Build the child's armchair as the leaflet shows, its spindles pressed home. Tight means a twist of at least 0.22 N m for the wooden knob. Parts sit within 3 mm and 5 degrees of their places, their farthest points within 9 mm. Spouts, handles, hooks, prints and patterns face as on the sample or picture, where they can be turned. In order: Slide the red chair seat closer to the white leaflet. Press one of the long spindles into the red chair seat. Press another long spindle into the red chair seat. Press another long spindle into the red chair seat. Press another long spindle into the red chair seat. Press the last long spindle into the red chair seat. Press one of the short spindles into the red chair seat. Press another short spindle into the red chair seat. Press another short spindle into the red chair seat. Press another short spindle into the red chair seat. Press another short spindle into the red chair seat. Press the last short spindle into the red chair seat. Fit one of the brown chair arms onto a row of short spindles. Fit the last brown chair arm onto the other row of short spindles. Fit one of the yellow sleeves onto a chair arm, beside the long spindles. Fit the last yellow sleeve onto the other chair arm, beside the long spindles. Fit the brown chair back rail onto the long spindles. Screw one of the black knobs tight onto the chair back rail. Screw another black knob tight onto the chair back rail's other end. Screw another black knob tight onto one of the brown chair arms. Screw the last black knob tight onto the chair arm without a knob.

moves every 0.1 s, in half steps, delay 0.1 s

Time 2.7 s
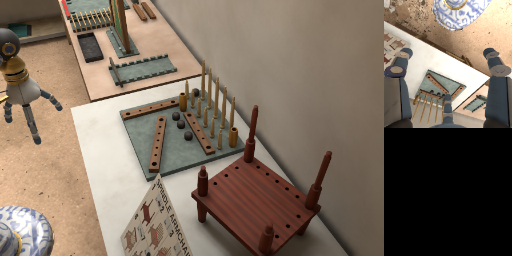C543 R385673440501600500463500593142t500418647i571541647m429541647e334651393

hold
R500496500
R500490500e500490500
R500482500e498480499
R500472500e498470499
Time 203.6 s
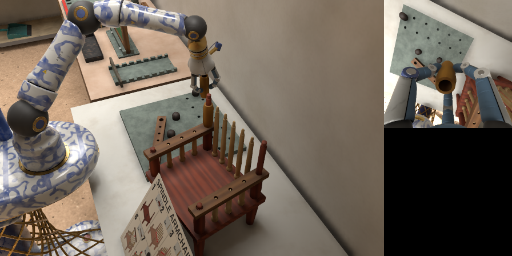C543 R512685503516597517523513404026t500477646i517510645m482511646e421619493

R536420420498534502500
R536422420498534502500e539504465
R536422420498532502500e543510459
R534428426498530500500
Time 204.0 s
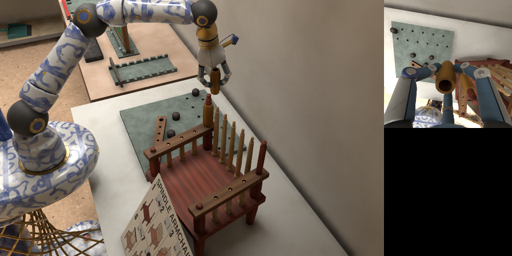C543 R519667485518598511497512401026t500477646i517510645m482511646e430620485

R526442442498526500500
R519458459500518500500
R512476477500510500500
R507488486500506500500
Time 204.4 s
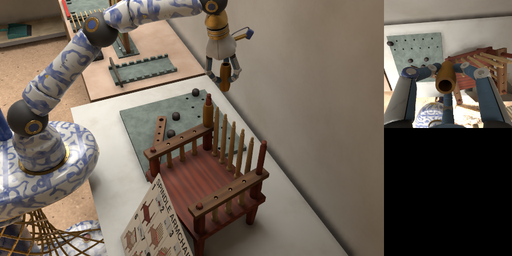C543 R525655472519598507479511403026t500477646i517510645m482511646e436621476

hold
R500498498
Ri489494495m514490492
hold
hold
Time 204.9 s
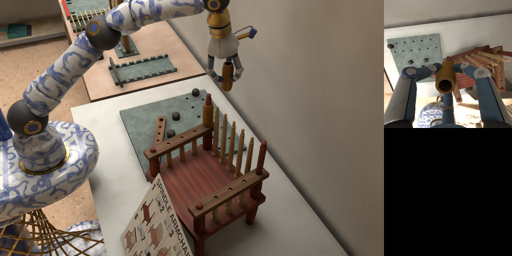C543 R525654472519598506478511403026t500477646i517510645m482511646e437621475

B500497500
B500488500
B499475500
R502500494 B499464500
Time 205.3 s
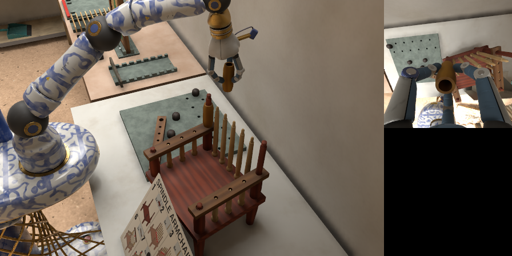C543 R527654467519598506478510403026t500477646i517510645m482511646e439621470

B499456500
B499453499
B499454499
B499459500
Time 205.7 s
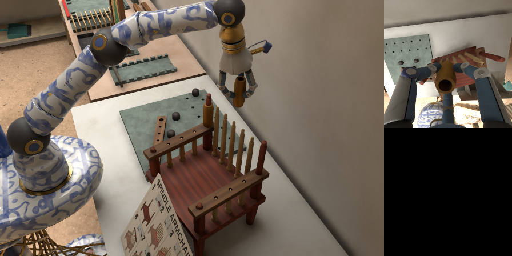C543 R534654447519598506478511403026t500477646i517510645m482511646e446621451

B499466500
B499477500
B499490500
hold
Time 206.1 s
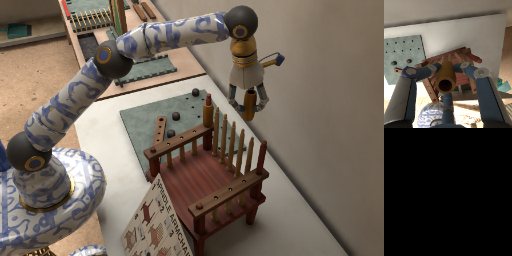C543 R538655437519598507478511403026t500477646i517510645m482511646e450621441

hold
hold
hold
hold
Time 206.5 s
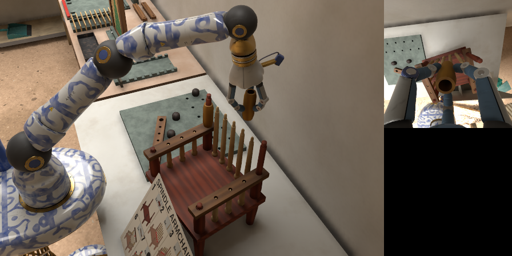C543 R538654438519598506478511403026t500477646i517510645m482511646e450621441

hold
hold
Re495488486
Re492478475
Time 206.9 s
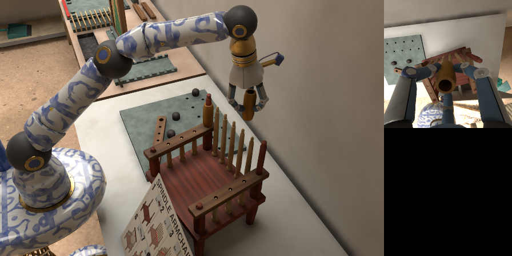C543 R538655438519598506478511403026t500477646i517510645m482511646e449620440

Re492480475
Re494482475
Re496484474
Rt499511495i489495495m514490492e496486474
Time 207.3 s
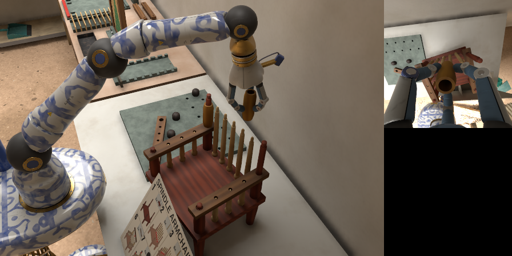C543 R538655438519598506478511403026t500477646i517510645m482511646e448616434

Re498488474
Re498490474
R500498496
R505498486500504500500e507502482
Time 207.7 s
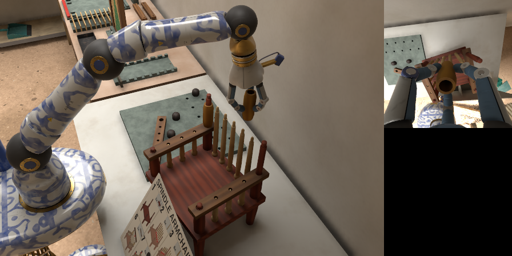C543 R538654437519598506478510403026t500477645i517510645m481511646e447614429

R512496473500508500500
R524494450500514500500
R531494432500520502500
R533496428500520502500
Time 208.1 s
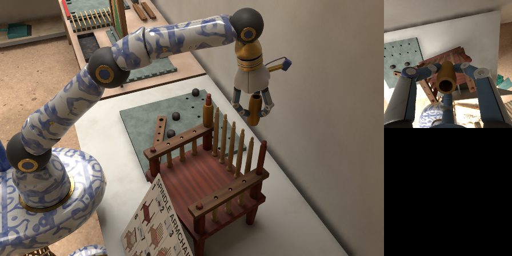C543 R542653427519598504468510406026t500477645i517510645m481511646e454620423

R529500438500518500500
R517504457498512500500e543560461
R508506476498506500500e528542476
R503504488500504500500e515524487
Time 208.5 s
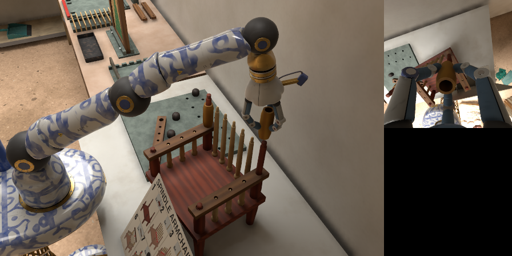C543 R547654417520598501458510410026t500477645i517510645m481511646e464633415

Re508514495
Rt499510496i490495496m515490492
R500500500e494490504
R500500500
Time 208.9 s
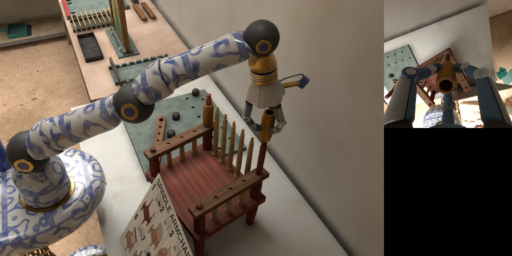C543 R547654417519598501458510410026t500477645i517510646m482511646e464634414

hold
hold
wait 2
R500502500
R502504500e498494502
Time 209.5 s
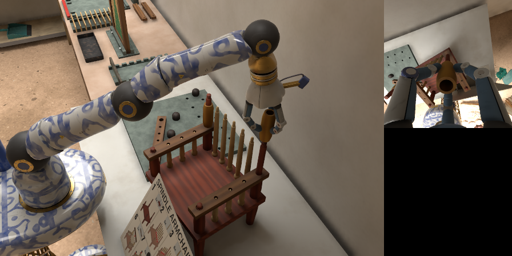C543 R547654417519598501458510410026t500477645i517510646m482511646e464633415

R502506500e483472511
R500506500500500498500e471454518
R498508500
R498512500
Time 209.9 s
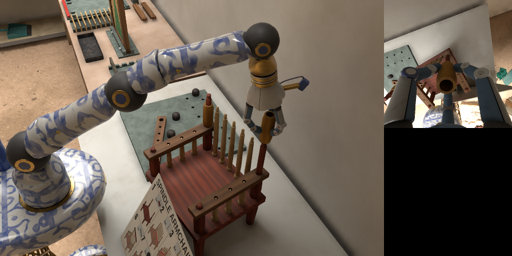C543 R547656417520598501458510410026t500477645i517510646m482511646e459626418

R500514498
R500514500
R500514500
R500512500
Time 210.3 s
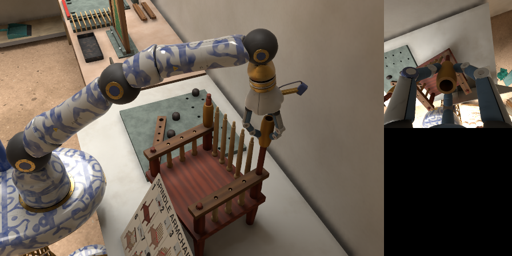C543 R547660416520598501458510410026t500477645i517510646m482511646e457623419

R500508500
R500504498
R500502500
R500502502
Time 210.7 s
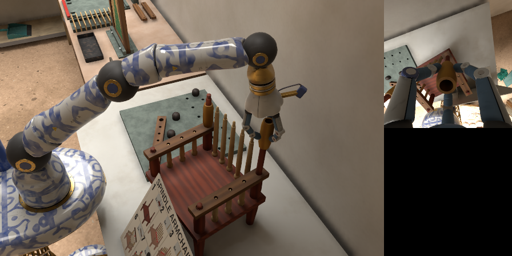C543 R547661416520598501458510410026t500477645i517510646m482511646e456622419

R500502502
R498502500
R498502500
R498502498
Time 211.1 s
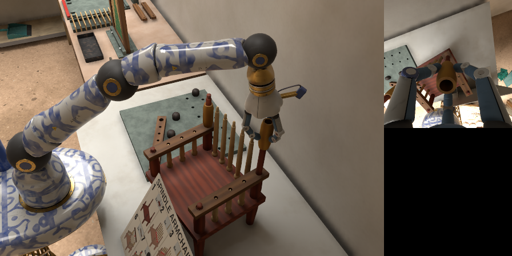C543 R547662417520598501458510410026t500477645i517510646m482511646e456622420

R500504498
R500504500
R500502502
Rt499510496i490495496m515489491
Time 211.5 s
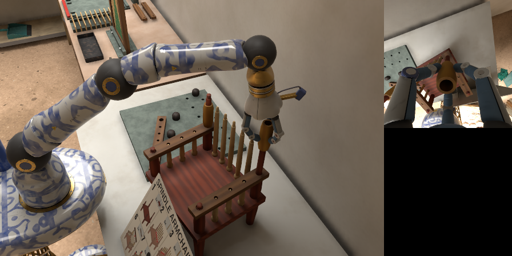C543 R547663416520598501458510410026t500477645i517510646m482511646e456621420

R500500500
hold
hold
hold
R500510500
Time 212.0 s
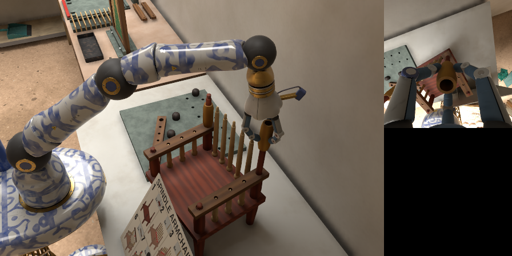C543 R547663416520598501458510410026t500477645i518510646m482511646e456621420

R500524500
R500536500
R498542500
R498546500500500498500
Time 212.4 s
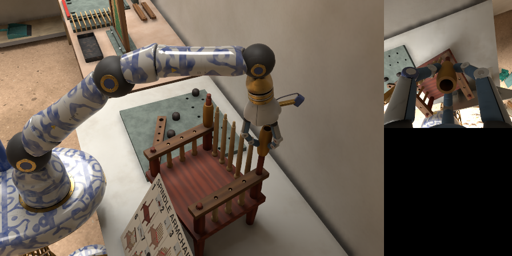C543 R547670417520598501458510410026t500477645i518510646m482511646e454620421

R498546500
R498544500
R500546500
R500546500
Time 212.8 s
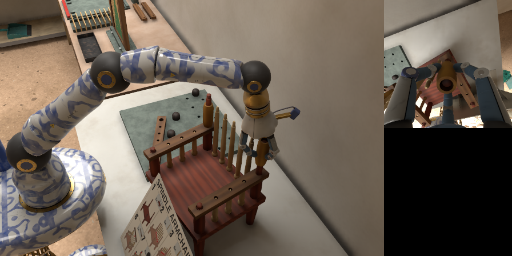C543 R547681417521598502458510410026t500477645i518510646m482511646e453619422

R500542500
R498532500
R498522500
R500512500
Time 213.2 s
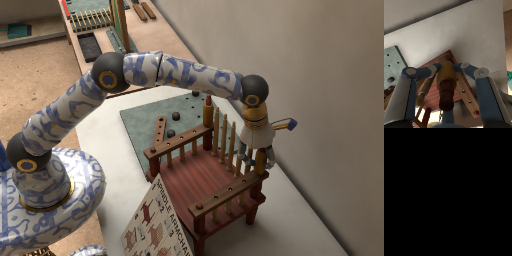C543 R547688417521598502458510410026t500477645i518510646m482511646e453619423

R500508500
hold
Rt499510496m514490493
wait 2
Rt500505498i495498498m507495497
Rt500499500i499500500m501500500
R500500498i501500500m499500500
R500498500t500499500i501501500m499500500
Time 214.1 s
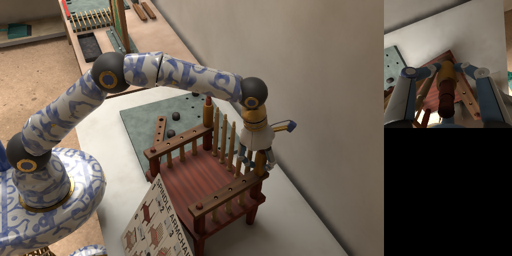C543 R547689416521598502458510410029t500475646i519511646m481512646e453619423

R500492500t500498500i502501500m498501500
R500482500t500498500i502501500m498501500
R500464498t500493500i507504500m493504500
R500450498t500497500i504503500m496502500
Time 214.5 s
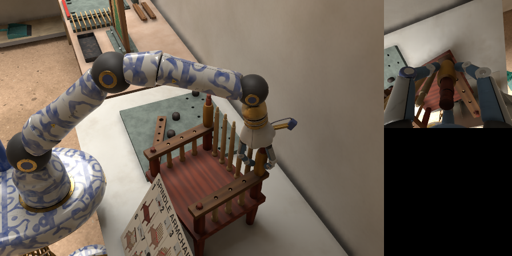C543 R547685416521598501458510410036t500472646i522512646m478513646e453619423

R498440500t500493501i508505500m493504500
R494434500500498500500t500493501i507504500m493504500
R480428499500494500500t500495500
R464424499500488498500t500498500
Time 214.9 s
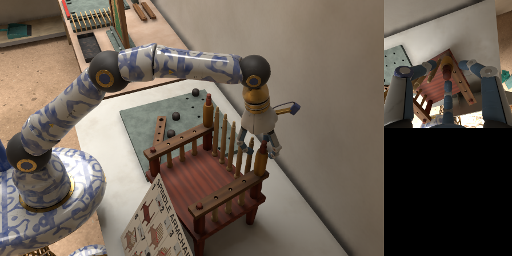C543 R545670416521598502460510409054t500464647i530517646m470518646e451616422

R445434512500478496500
R428456525498470496500m499500500
R421490544498460494500
R419520562499452492500
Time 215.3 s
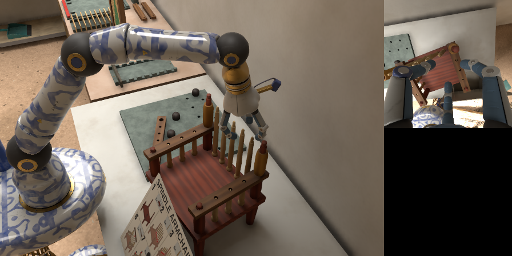C543 R528662424525596508487511401056t500464646i531518646m469518646e434602422

R421536572497448492500
R420542578497446492500
R418546580499444492500
R418546578499444492500
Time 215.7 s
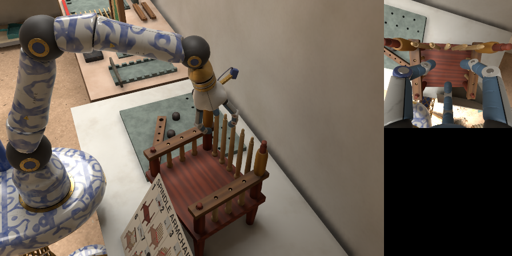C543 R512670440528595515525508403056t500464647i531518646m469518646e416594421

R418546576499446492500
R420546578499446492500
R424548579499446492500
R428554577499446492500
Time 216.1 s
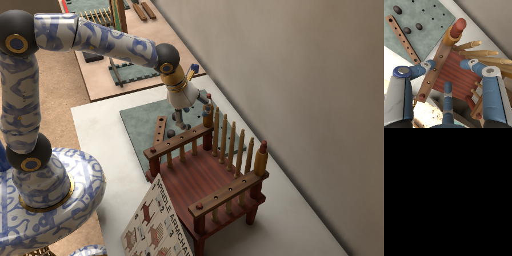C543 R495681458527593525563503422056t500464647i531518646m469518646e407592419

R438564576499446492500
R450574577499446492500
R458582575499446492500
R462586576501446492500
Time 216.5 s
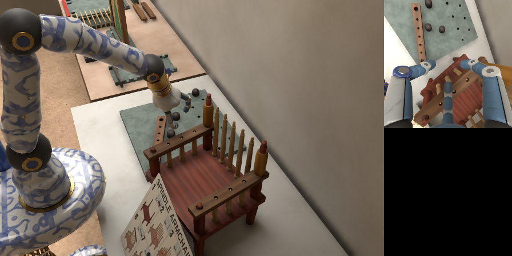C543 R483697475521592532589496455056t500464647i531518646m469518646e411593424

R462586576501446490500
R463588574499446490500
R463588574499446492500
R466586576499446492500
